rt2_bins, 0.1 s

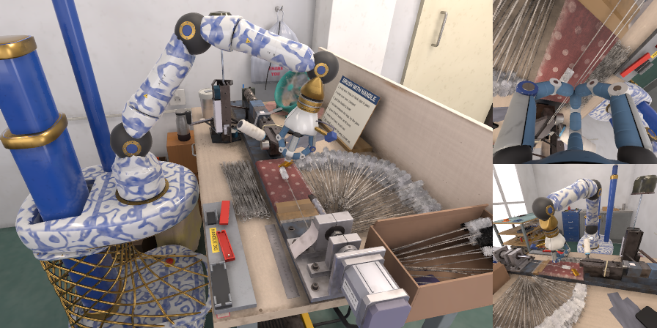R 484 -131 870, -25 3 -97, -97 -2 25, 2, tips 0 -11 131, 7 5 133, -6 5 133. Camera 239 -818 1294, 15 84 -52, 98 -19 -1

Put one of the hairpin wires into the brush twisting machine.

0 128 128 128 128 133 128 255 128 128 128 128 128 128 128 128 128
